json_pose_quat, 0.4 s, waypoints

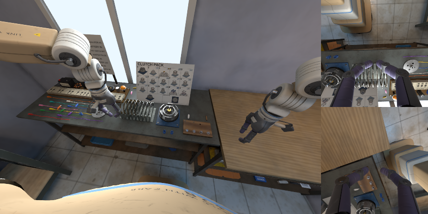R 362 -323 992, 0 0 -100, -92 39 0, 27, tips 0 -22 146, 0 22 146. L 369 281 1022, 0 0 -100, 0 100 0, 8, tips 0 13 146, 0 -12 147. Base. Head 8 49. Camera 95 11 1440, 64 9 -76, 14 -99 0
{"right": {"position": [0.362, -0.323, 0.992], "rotation": [0.001, -0.555, 0.832, 0.001], "gripper": 0.027, "thumb": [0.000, -0.022, 0.146], "index": [0.000, 0.022, 0.146]}, "left": {"position": [0.369, 0.281, 1.022], "rotation": [0.001, -0.002, -1.000, -0.002], "gripper": 0.008, "thumb": [0.000, 0.013, 0.146], "index": [0.000, -0.012, 0.147]}, "base": [0.000, 0.000, 0.000], "head": [0.138, 0.859]}

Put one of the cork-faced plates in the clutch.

{"right": {"gripper": 0.028, "thumb": [0.000, -0.021, 0.145]}, "left": {"position": [0.496, 0.339, 0.948], "rotation": [-0.226, -0.004, -0.974, 0.000], "thumb": [0.000, 0.012, 0.146], "index": [0.000, -0.012, 0.146]}, "head": [0.135, 0.860]}
